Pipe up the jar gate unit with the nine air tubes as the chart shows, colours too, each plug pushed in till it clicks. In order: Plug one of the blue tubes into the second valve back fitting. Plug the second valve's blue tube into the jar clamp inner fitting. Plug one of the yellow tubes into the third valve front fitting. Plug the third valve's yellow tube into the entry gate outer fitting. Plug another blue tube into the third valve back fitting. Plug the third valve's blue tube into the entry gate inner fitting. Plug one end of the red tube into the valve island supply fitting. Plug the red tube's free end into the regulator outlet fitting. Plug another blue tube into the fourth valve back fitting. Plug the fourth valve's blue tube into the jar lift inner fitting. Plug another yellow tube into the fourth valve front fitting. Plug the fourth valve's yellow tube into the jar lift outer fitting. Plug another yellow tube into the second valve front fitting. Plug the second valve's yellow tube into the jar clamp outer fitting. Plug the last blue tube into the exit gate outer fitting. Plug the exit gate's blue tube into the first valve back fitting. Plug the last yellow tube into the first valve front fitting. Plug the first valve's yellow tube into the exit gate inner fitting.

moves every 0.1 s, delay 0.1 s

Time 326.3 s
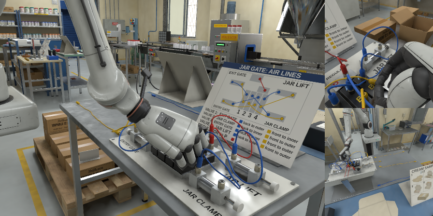C517 R519579414532583546583499445000t525558656i527575658m509560603r486557594l469555585e428434409

R501501498t501509494i502490493m500502499r500500497l501500497
Rt502515491i503484490m500500496r500500496l501501496
Rt503519489i504481488m500500495r500500496
Rt504524486i504477484m500500495r500500496l501501496
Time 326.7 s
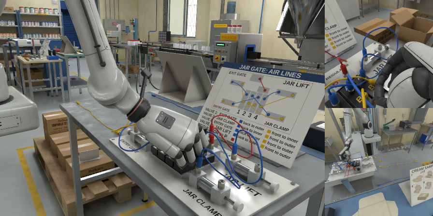C517 R519578414532583546583498445000t524559655i527574657m509561601r486557591l470556582e428434410

Rm501500496r500500496
Rm501500496r500500496l501501497
Rm500501496r500501496l500501497
Rm500501497r500501496l500501497
